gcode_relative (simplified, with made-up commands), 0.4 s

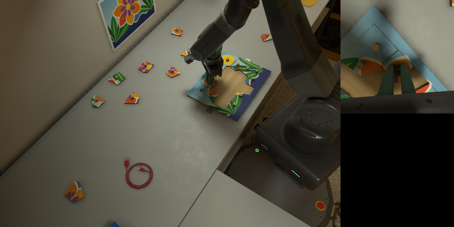R 103 -413 27, 0 0 -100, -38 -93 0, 11. Base. Camera 653 114 937, -30 -47 -83, -77 63 -8

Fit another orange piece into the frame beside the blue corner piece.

G91 G1 X0.3 Y0.4 Z-0.2 A0.0 B0.0 C0.0 S23.9
